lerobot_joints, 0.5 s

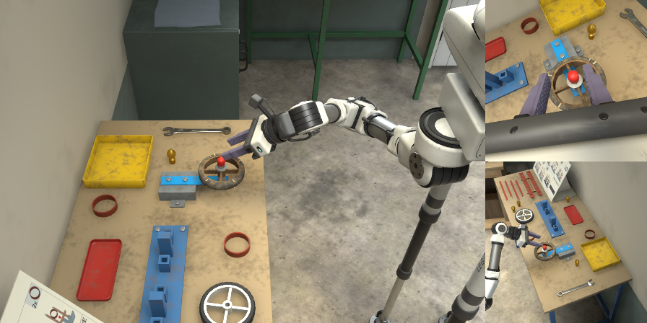R joints 78 68 -67 139 -138 95 56, 712 -126 168, 78 -20 -59, -25 -97 -1, 46. Torso joints 603. Base. Camera 698 799 1013, -1 -72 -69, -100 2 0
{"j1.pos": 77.5, "j2.pos": 68.1, "j3.pos": -67.0, "j4.pos": 139.4, "j5.pos": -138.3, "j6.pos": 95.3, "j7.pos": 55.6, "grip.pos": 42, "t1.pos": 603.2, "forward.pos": 0.0, "left.pos": 0.0, "turn_left.pos": 0.0}

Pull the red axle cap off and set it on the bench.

{"j1.pos": 77.7, "j2.pos": 67.3, "j3.pos": -69.6, "j4.pos": 137.7, "j5.pos": -141.5, "j6.pos": 93.7, "j7.pos": 54.9, "grip.pos": 42, "t1.pos": 603.1, "forward.pos": 0.0, "left.pos": 0.0, "turn_left.pos": 0.0}
